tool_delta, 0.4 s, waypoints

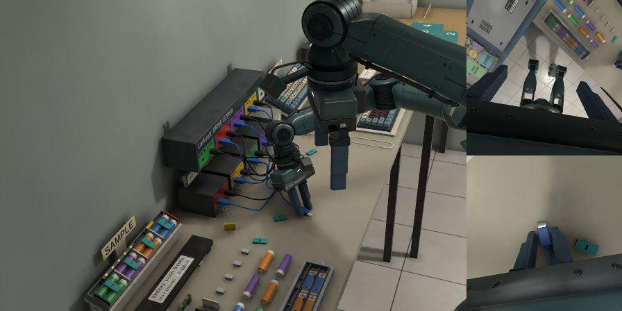R 115 899 1189, 25 93 -27, -73 0 -69, 24. L 108 450 711, 0 100 0, -6 0 100, 110. Base. Camera 915, -4 52 85, 100 7 0

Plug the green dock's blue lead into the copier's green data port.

R499500499500500500476 L500500500 B500500500
